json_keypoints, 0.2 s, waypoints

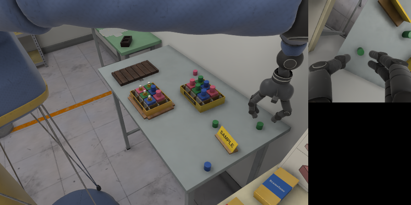R 789 -569 79, -2 6 -100, -25 97 6, 48, tips 0 -36 176, 15 35 178, -15 35 178. Base. Camera 39 -762 748, 50 58 -65, 71 -70 -8
{"arm": {"points": [791.5, -576.4, 198.5, 797.8, -601.9, 76.5, 781.1, -535.9, 80.9], "thumb": [0.0, -36.0, 176.4], "index": [15.2, 34.7, 178.1], "middle": [-15.2, 34.8, 178.1]}, "base": [0.0, 0.0, 0.000]}

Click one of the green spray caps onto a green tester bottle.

{"arm": {"points": [789.6, -575.3, 177.0, 794.8, -596.0, 55.4, 780.3, -539.7, 59.2], "thumb": [0.0, -31.0, 176.4], "index": [15.2, 29.7, 178.1], "middle": [-15.2, 29.8, 178.1]}, "base": [0.1, 0.1, 0.001]}
